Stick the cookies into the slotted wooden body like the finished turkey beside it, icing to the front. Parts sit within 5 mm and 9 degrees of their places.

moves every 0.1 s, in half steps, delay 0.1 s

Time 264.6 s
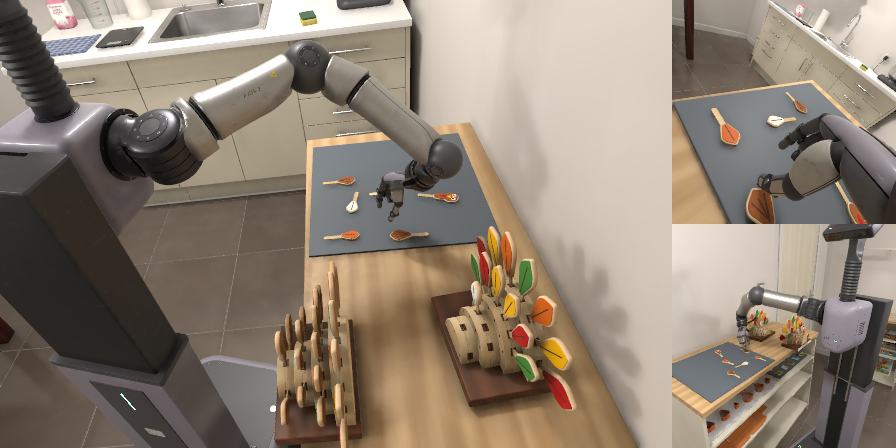C542 R512661438469594487460499592024t513514604i512564605m505536562r491534555e481583452

B558499502
B555498502
R496496496 B547499501
B534499500
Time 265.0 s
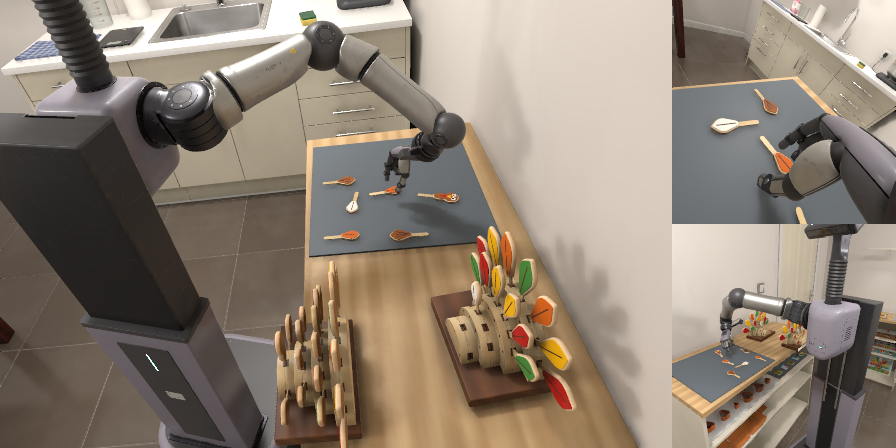C542 R519662463469594486459500591024t513514604i512564605m505536562r491534555e487583474

B518500500
R495496493
hold
hold
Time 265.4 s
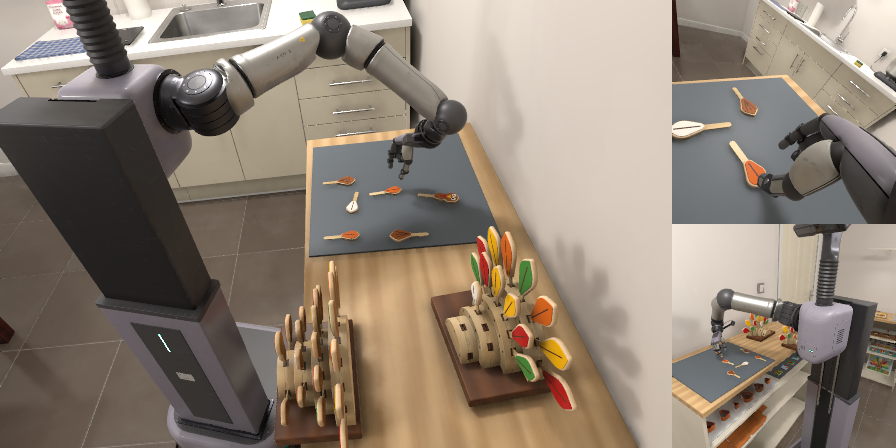C542 R520661469469594486459500591024t513514604i512564605m505536562r491534555e488582479

hold
hold
hold
hold
